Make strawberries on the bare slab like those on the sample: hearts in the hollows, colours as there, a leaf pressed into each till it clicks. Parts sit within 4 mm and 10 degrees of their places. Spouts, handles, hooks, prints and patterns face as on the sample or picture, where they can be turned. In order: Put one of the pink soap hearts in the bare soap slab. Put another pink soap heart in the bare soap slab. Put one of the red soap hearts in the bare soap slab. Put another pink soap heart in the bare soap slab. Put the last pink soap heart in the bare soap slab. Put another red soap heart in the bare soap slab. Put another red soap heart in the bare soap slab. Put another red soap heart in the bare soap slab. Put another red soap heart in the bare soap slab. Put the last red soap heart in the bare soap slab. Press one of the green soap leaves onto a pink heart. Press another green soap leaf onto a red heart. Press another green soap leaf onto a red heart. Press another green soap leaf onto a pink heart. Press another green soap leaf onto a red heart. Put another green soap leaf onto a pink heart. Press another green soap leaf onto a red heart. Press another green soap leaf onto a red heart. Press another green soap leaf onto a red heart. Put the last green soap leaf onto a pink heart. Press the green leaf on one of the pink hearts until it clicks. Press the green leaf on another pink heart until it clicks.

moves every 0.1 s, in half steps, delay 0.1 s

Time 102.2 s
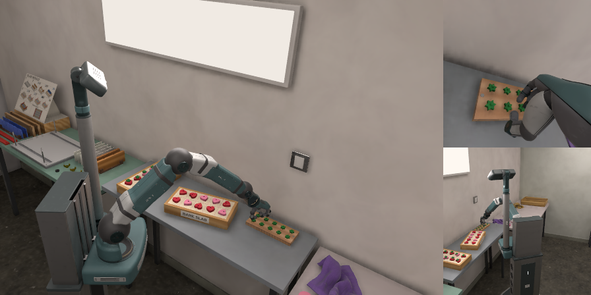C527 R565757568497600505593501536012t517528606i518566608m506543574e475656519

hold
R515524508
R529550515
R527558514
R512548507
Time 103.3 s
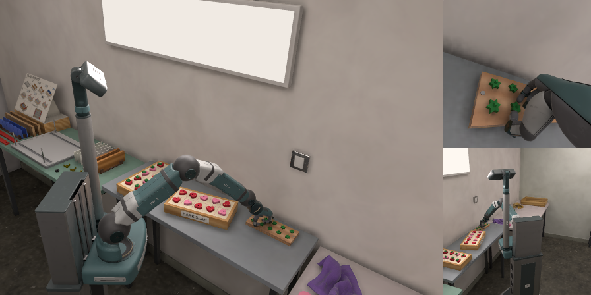C527 R570769570498600505593500536012t517528606i518566608m506543574e481664522

R502502499t500505501i500495500
hold
R500502500t500504500i500495500
Ri501495500
Rt500497499i500499499
Rt501501498i501496497m500500499
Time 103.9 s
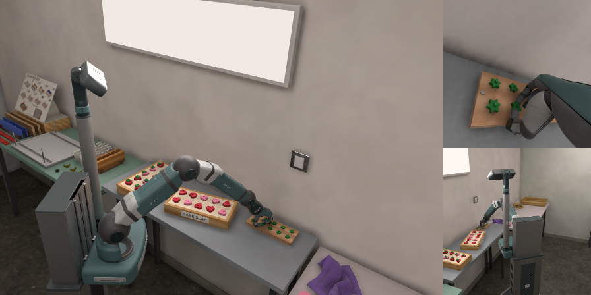C527 R570769570498600505593500536006t517531607i518562609m506543574e481665522

Rt501505497i501494496m500500497
R499496498t501508497i501493497
R491472500500498500500i501493497m500500497
R478446504t500508496i501491496m500500497
R437438512500492500500m500500497
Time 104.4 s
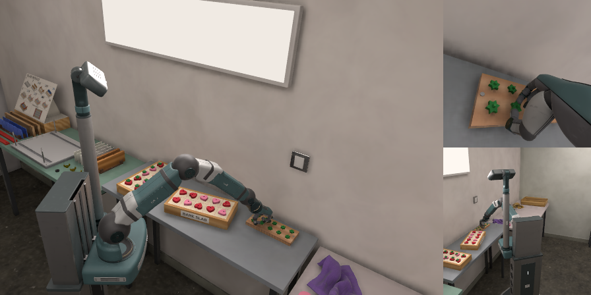C527 R568765570498600505593500537006t518531606i518561608m506543571e480663522

R400446517500488500500m500500497
R375460522500484500500
R370470525498482501500t500507497i502491496m500500497
R371478526498482501500
R377484526498482501500m500500497
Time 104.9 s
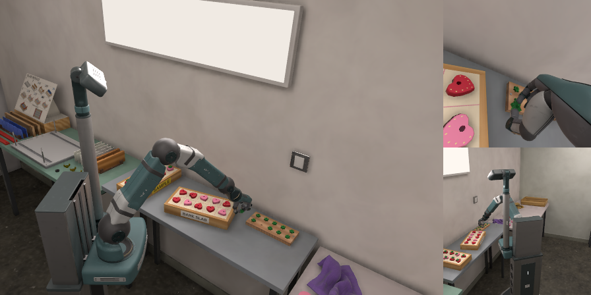C527 R544754574499600505588499547006t518532606i518561608m506543567e463646519

R406500521499486503500
R438514514499490503500t500508496i501491495m500501498
R469516510t500506497i501492496m500501498
R489510505t500503498i501495497
Rm500501499
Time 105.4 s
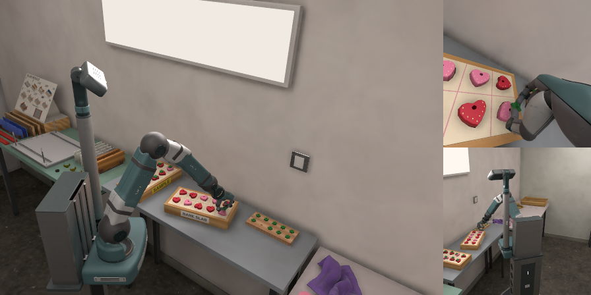C527 R523755578498600504583500556006t518532607i518561608m506544563e453640518

Rt500504498i501494497
R498500501
Rt500503498i501495498
hold
R500504500
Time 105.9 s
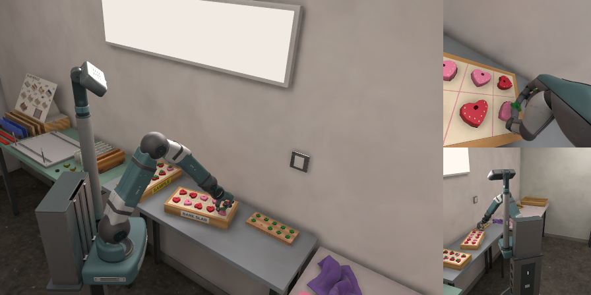C527 R523755578497600504583500556007t518532607i518561608m506545563e453640519

R499508498
R499510498
R500510500
R500506500
R500502500
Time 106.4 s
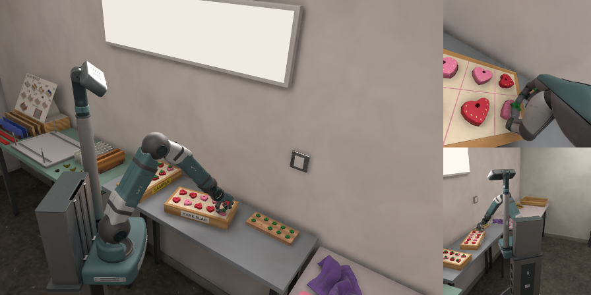C527 R523757578497600504583500556007t518532607i518561608m506545563e454641520

hold
hold
R500504500t500505498i501493497m500500501
R500506500t500506497i501492496
R500510500
R500514500t500507496i501491495
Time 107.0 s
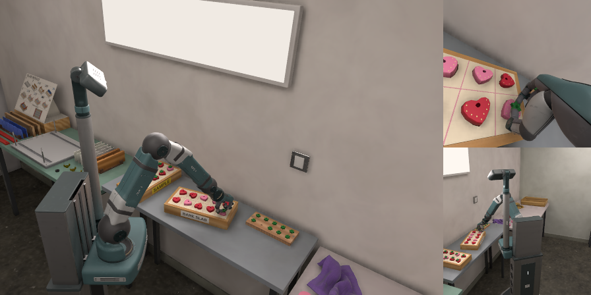C527 R523758578497600504583500556007t518532607i518561608m506545564e454641520

R499514498500500500500t501509495i502489494m500500499
R499512498t500511495i502488494
Rt501512494i503486493
Rt501514494i503485492
Rt501511495i502488494
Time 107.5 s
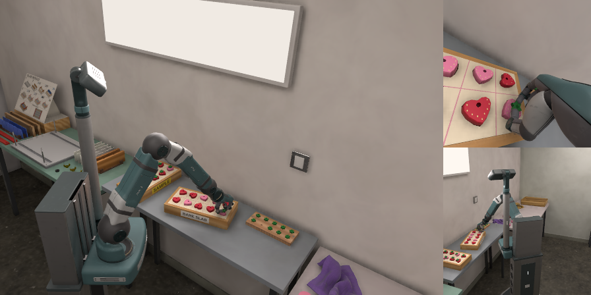C527 R523758578498600504583499556007t518532606i519561608m506545563e455642520

R500506500t500504498i500495498
R499502498t499499500i499501500
R501500497t500496500i500503500
Rt500495501i499504500
Rt500497500
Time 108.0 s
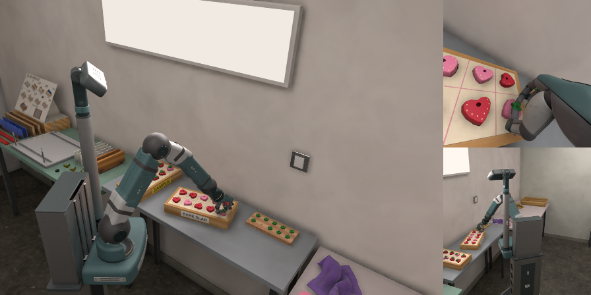C527 R523758578498600504583500556008t518531606i518562608m506545563e454642520

R500496500i499503500m500499503
R500488500
R502476499i500501500m500499505
R513452500m500500506
R531438501499500498500m500500506
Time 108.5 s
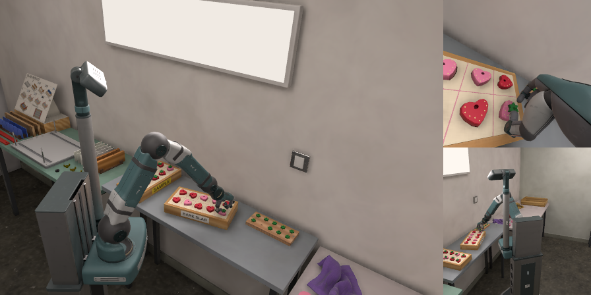C527 R523755578497600504583500556013t518527606i517566608m506544567e453641519

R569466500496502497500m500500505
R607506502494502496500m500500504
R626534504491500495500
R625540502493498495500
R623542499492498493500m500500501
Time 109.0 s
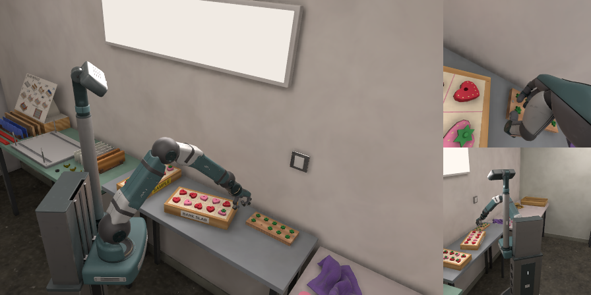C527 R547752579500600499583501556013t518527606i517566608m506544574e462646521

R623544499492498493500
R615550500495498494500
R596552501495498494500
R559548498497498495500
R523540498
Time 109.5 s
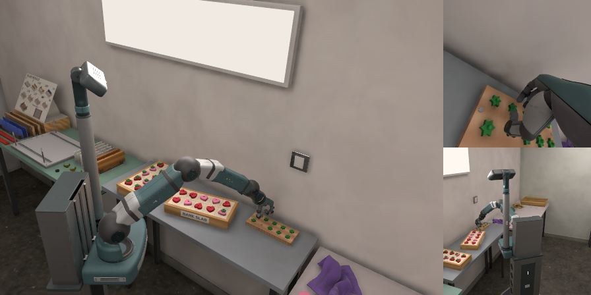C527 R575765579504600492582501557013t518528606i517566608m506544574e482668526

R505522497
R502508499
hold
hold
R499502498t500505500i501495500
R499504498
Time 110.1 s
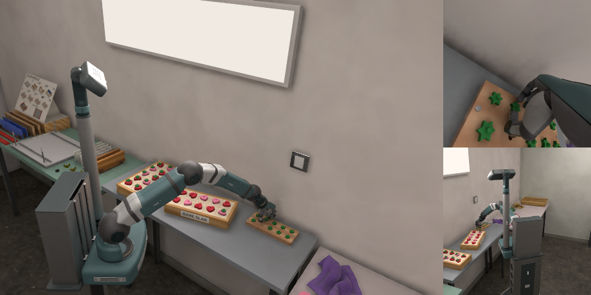C527 R577769579505600493582500557013t518528606i517566608m506544574e484673527

Ri500495500
Ri500495500
Rt500498499i500498499
Rt500502498i501496497m500500498
Rt500506497i501494496m500500497
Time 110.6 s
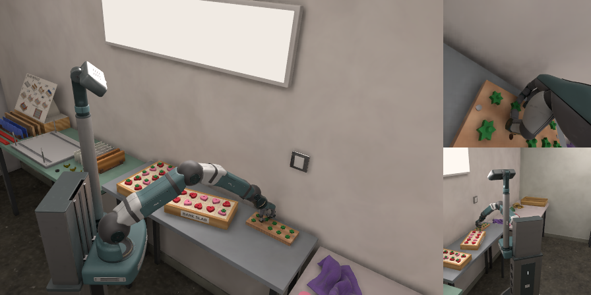C527 R577769579506600493582500557007t518531606i518561608m506544574e484673527

R500496500t500507497i501494497m500500497
R496472502t501508497i502492497m500500497
R485446505500498500500i502491497m500500497
R449434518501496502500m500500497
R410440530501492502500t500505498i500493497m500500497
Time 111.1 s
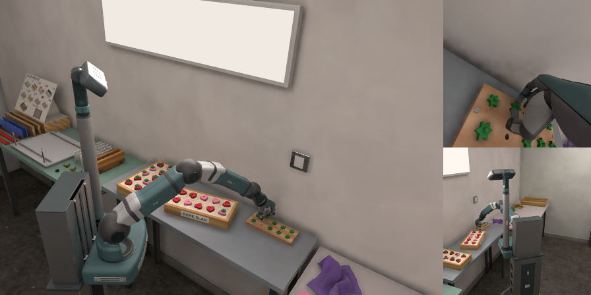C527 R575764580506600493582499558006t518532606i519561608m506544570e482669527

R388458538504490503500t500504498i500494497m500500497
R379476540504488503500t501505497m500500497
R376486542502488504500t501506496i502493496m500500497
R374490543502486504500t501507496i502492496m500500497
R372490543503486505500t501508496i502491495m500501498
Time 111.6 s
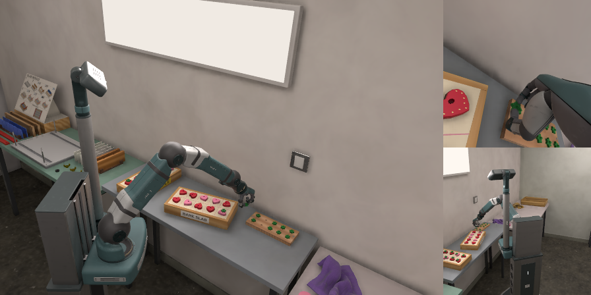C527 R547754589505600496576499565006t518532607i518561608m506544565e466652526

R373492545503484505500t500508496m500501498
R373492545502484504500
R371492546502482504500
R371490546503482505500
R371492546503482505500
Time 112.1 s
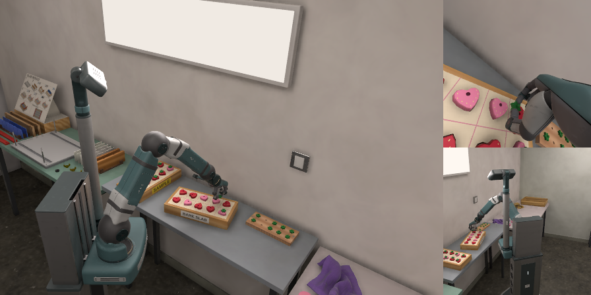C527 R514751600503600499565499576007t518532606i519561608m506545563e450643526

R375496544502480504500
R385502542502482504500
R415518532502486504500
R447530519
R474526510501496502500t500506497i501492496
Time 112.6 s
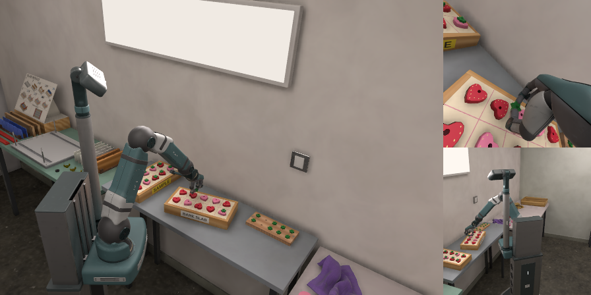C527 R486752609500600500553500585007t518532606i518561608m506545563e440639527

R489512505t500503498i501495497
hold
Rm500500501
Ri500495498
hold
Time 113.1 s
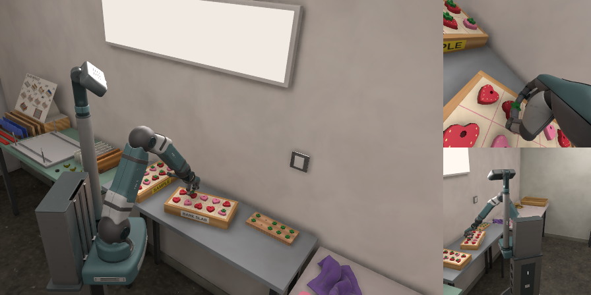C527 R482755610499600501551500586007t518532607i519561608m506545563e440640529

hold
R502504499
R504510498
R502512499
R499510498
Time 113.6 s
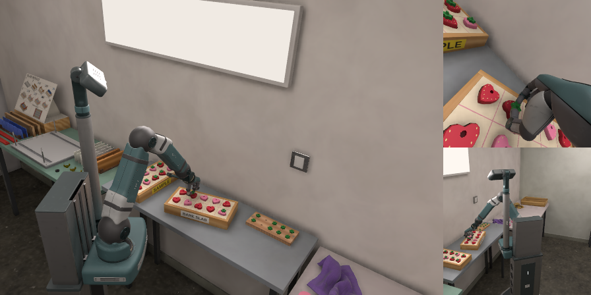C527 R483756610499600501551500586007t518532606i518561608m506545563e440641530

hold
R502502499
hold
R500500500
Ri501494497
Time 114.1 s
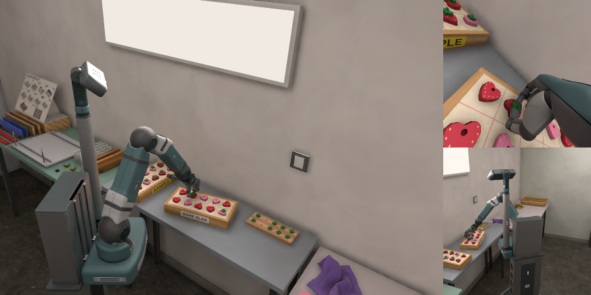C527 R483758610499600501551500586007t518532606i518561608m506545563e441641531

R500502500t500506497i502492496
R500504500i502492495
R500510500t500507497i502491496
R500514500t500509496i502489495m500500499
R500514500t500511495i502487494
Rt500513494i502486493
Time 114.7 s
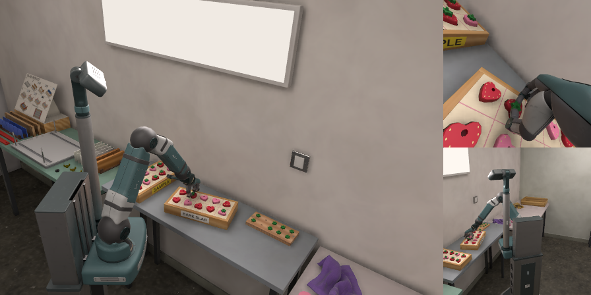C527 R483758610500600501551499586007t518532606i519561608m506545563e441641531

Rt500514493i502485491
Rt501516492i503483490
Rt501513494i502486493
R501506497t500504498i500495498
R501502497t500499500i500501500
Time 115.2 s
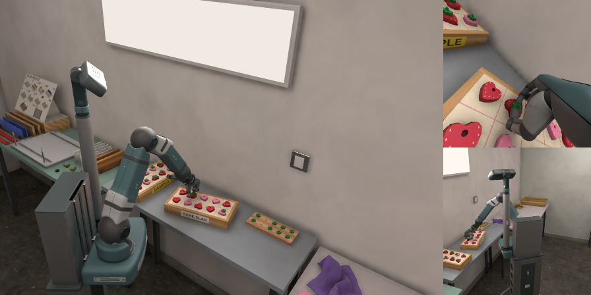C527 R482758611499600501551499586006t517532606i518561608m506545563e441642531

Rt500496500i500503500
R502500499t500495501i500504500
Rt500496500i500504500
R502496499t500499500
R499488498
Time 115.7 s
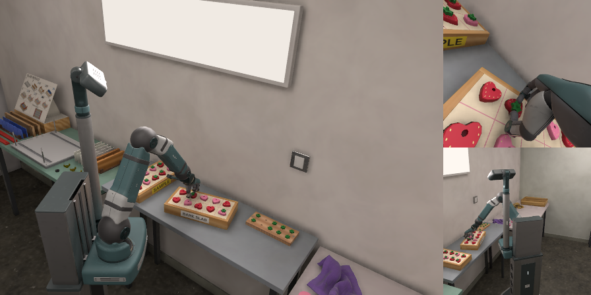C527 R483758610499600501551500586012t517528607i518564608m506545563e441641531

R503476496500502500500i500501500m500499503
R522460490500506500500m500499506
R544452477500510500500
R575466462500518500500m500500506
R600488450500524500500m500500506
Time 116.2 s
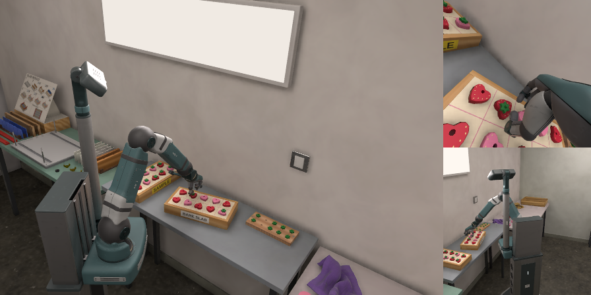C527 R487751608499600501555500584013t517528606i518566608m506544567e440639526

R613502444500526500500i499500500m500500505
R616506440499524498500
R615508438499524498500
R615508438500524500500m500500501
R616510438500524500500
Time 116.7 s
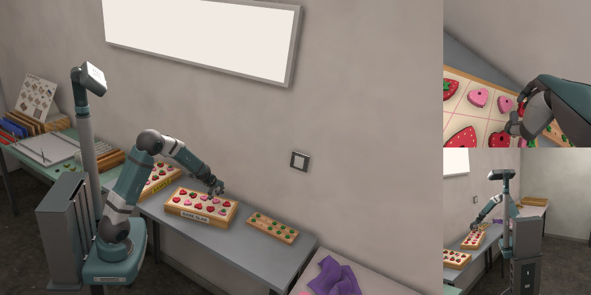C527 R515750594499600501572500570013t517528606i517566608m506544573e449641523

R616508438499522498500
R615508438499522498500
R615508438499520498500
R615508438499520498500
R614508437499520498500
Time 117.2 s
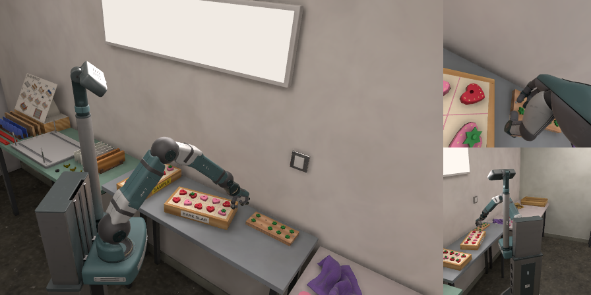C527 R541752581499600501584500555013t517528606i517566608m506544574e463647521

R612508438499518498500
R613510439499518498500
R611518440501516497500
R606528443501516497500
R588548453500512500500
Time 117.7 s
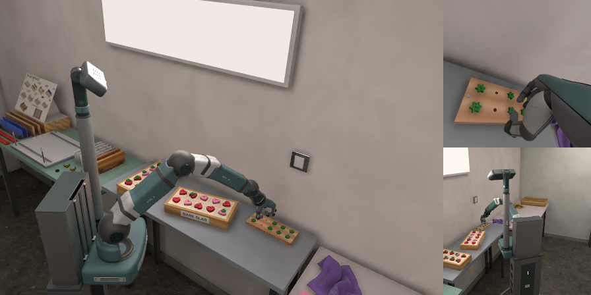C527 R574755564499600501592500539013t517528606i517566608m506544574e479659518

R565562464500508500500
R535560481
R512542492
R501520497501500497500
R499508498
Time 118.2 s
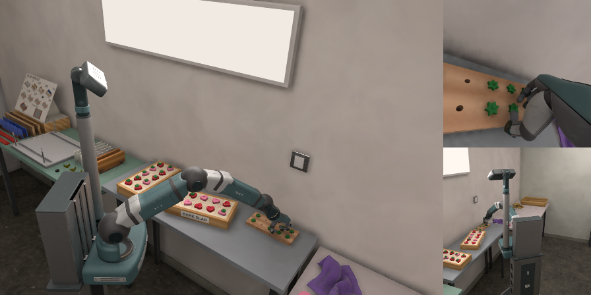C527 R588768556499600501595501532013t517528606i517566608m506544574e489673517

hold
hold
R501500502t500505500i500495500
hold
hold
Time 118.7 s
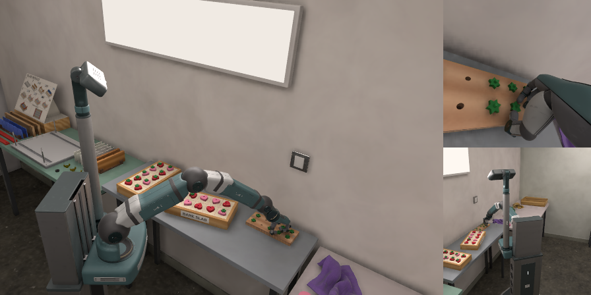C527 R588769556500600501595500532010t517530606i518564608m506544574e489674517

Ri500495500
Rt500497500i500499500
Rt501500499i501496498m500500499
Rt500505497i501494496m500500497
R500496500t501507497i502493496
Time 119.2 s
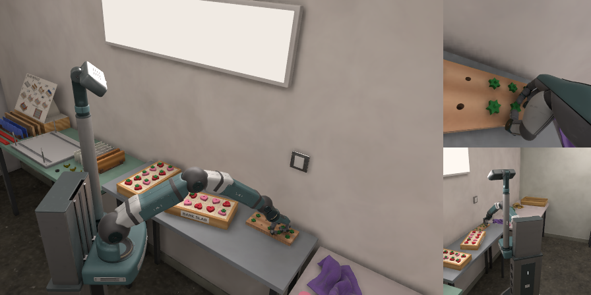C527 R588769557500600501595500532007t518530606i518561608m506544574e490674517

R498472501m500500497
R493444503t501508496i502491496m500500497
R466422512500496500500i501491496m500500497
R433418523500492500500t500506497i500493497m500500497
R405434532500490500500t500504498i501494498m500500497
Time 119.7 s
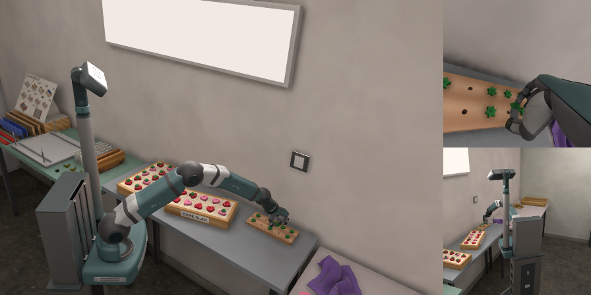C527 R584757558500600501594499534006t518531606i518561608m506544569e485667517

R390458539499488503500t500505497i501493497m500500497
R383478543499484503500t500506497i502492496m500500497
R379490544500484500500t500507496i501491495m500500497
R376496546500482500500t500508496m500501498
R376500546499482503500m500501498
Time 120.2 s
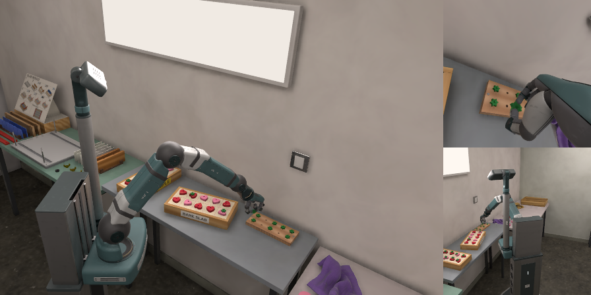C527 R554748568501600501589499546006t518532607i518561608m507544564e467648517

R377502548499482503500
R377502548501480502500
R375502549501478502500
R375502549499476503500
R377502548499476503500
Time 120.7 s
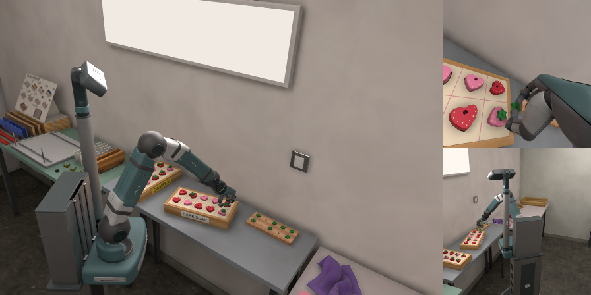C527 R522748580500600501579499561006t518532607i518561608m506545563e451639517

R374502547501476502500
R372502548501474502500
R373502550501472502500
R374502551501470502500
R375502549501470502500
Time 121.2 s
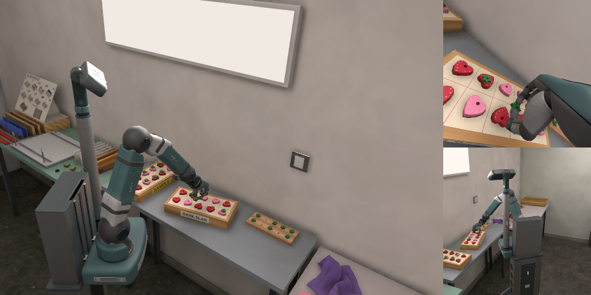C527 R490749591500600501562499578006t518532607i518561608m506545563e438634516

R378506545501472502500
R386514544499474503500
R416526533499480503500
R450534520501488502500
R474526510
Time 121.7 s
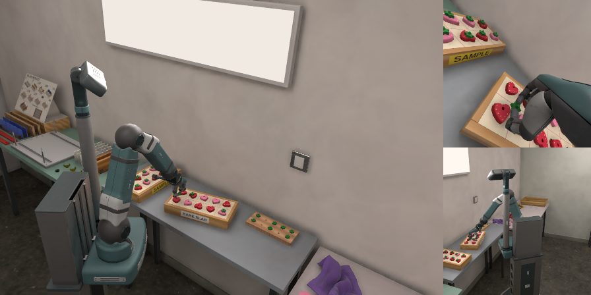C527 R465752600499600500544500590006t518532607i518561608m506545563e431634519

R487512506
hold
hold
R500500500
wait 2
R499504498
R501506497
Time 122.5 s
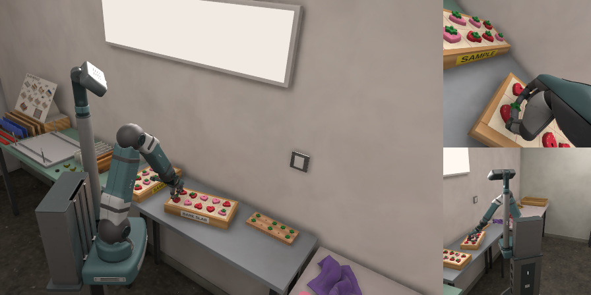C527 R463755601499600501543500590006t518532607i518561608m506545563e432635522

R502508499
R500510500
hold
hold
hold
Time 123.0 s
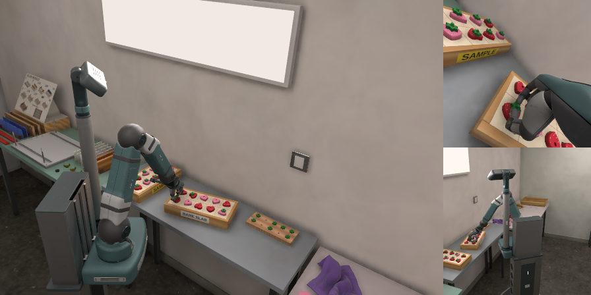C527 R463757601498600501543500590006t518532607i518561608m506545563e432635523

R502504499t500512493i503486492
R502508499t500515492i503484490
R500512500i504483490
R500514500t501517491
R500514500
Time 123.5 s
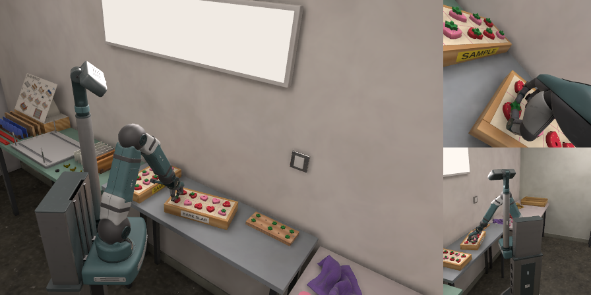C527 R463758601499600501543499590007t516531607i519561608m506545563e433636524

hold
hold
R501506497t502509496i502491496
R501502497t500500501i500499500
Rt500498500i500502500
R499500498t499495500i499504500
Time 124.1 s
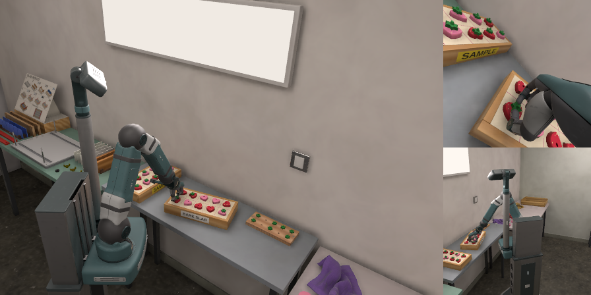C527 R463758601499600501543500590007t516531607i518561608m506545563e433636524

Ri499504500
R500496500
R502488499t501500500i500502500m500500501
R505476497m500499504
R524460491500508500500m500498507
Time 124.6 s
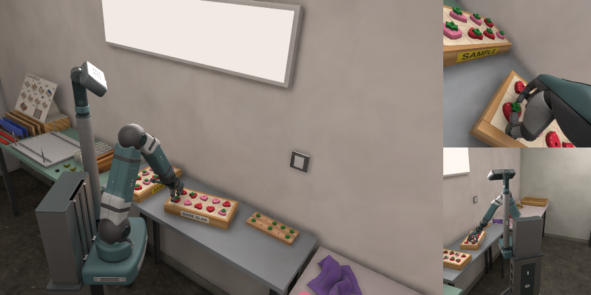C527 R463757601499600501543500590014t515527607i517565608m506545563e432635523

R549450483501516502500m500498507
R582464472502526504500t501500499m500500506
R611486463503534505500m500501505
R625498460504538505500
R628504457504538505500
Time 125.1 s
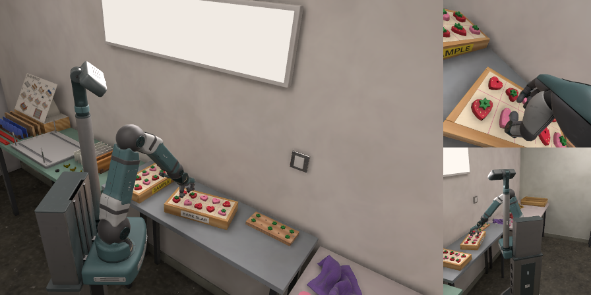C527 R479748596496600503558500581012t517527606i518566608m506543572e434633516

R629504454504538505500
R631504453504536505500
R631504453505536502500
R629506454505534502500
R629506454505532502500
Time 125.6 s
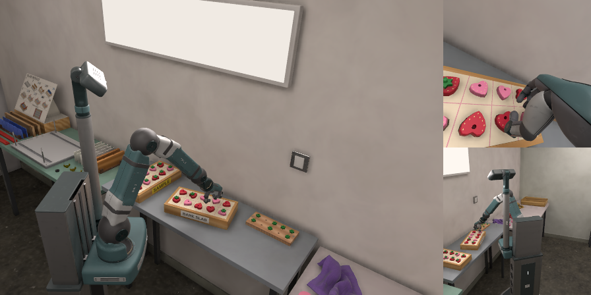C527 R511749586493599509582500557013t517527606i518566608m506544574e446637518

R629506454505532502500
R628506452507532501500
R628506452507530501500
R626508453507528501500
R627512455506526499500
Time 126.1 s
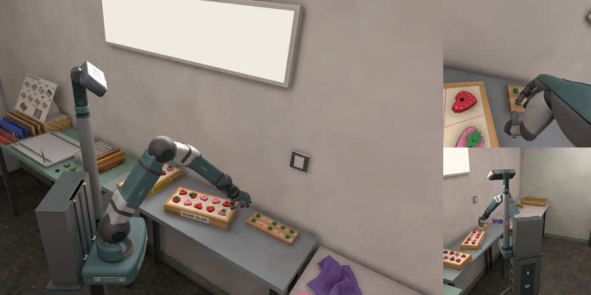C527 R544750575494598516595501531013t517527606i518566608m506544574e461645518

R625522456506526499500
R619536456506524499500
R594558464506518499500
R566576475505514497500
R535570485
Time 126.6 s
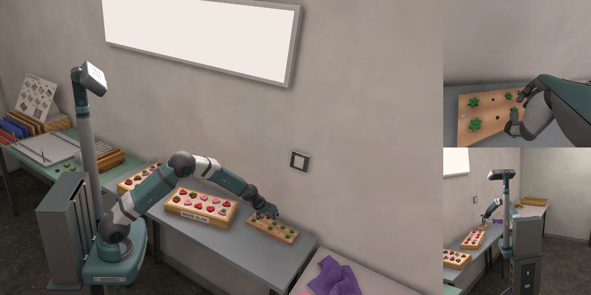C527 R572756566497597522599501512013t517527606i518566608m506544574e479660518

R513550494
R501524497
R499510498500500500500
hold
hold
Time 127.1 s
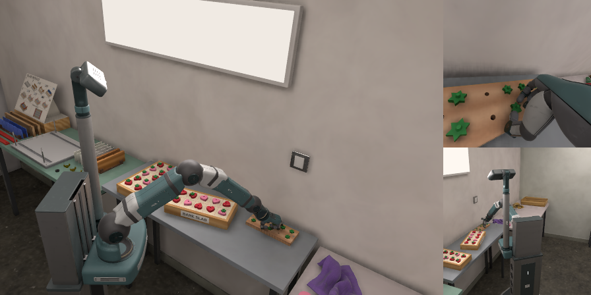C527 R579769564498597524600500507013t517527606i518566608m506544574e485667519

R500500500t500505500i500495500
R500502500
Ri500495500
Ri501495500
Rt500499500i500498499
